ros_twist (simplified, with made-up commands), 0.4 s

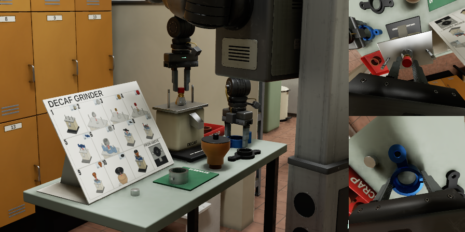R 454 -258 16, 0 0 -100, -100 -3 0, 74. L 523 -44 232, 0 -1 -100, 27 96 -1, 31. Base. Camera -814 1095 510, 75 -62 -21, -64 -77 0

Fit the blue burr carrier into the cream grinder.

right_twist: {linear: {x: 0.000, y: 0.000, z: 0.000}, angular: {x: 0.00, y: 0.00, z: 0.00}}
right_gripper: {position: 0.068}
left_twist: {linear: {x: 0.000, y: 0.001, z: -0.001}, angular: {x: 0.00, y: 0.00, z: 2.22}}
left_gripper: {position: 0.031}
cmd_vel: {linear: {x: 0.000, y: 0.000}, angular: {z: 0.000}}
